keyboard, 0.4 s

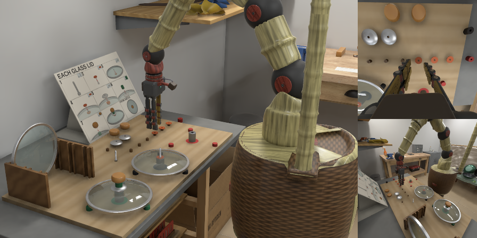R -87 695 1736, 1 100 6, 43 -6 90, 38. Base. Camera 772, 0 37 93, 100 -1 0

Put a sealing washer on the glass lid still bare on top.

> a2 f16 w9 k3 e1
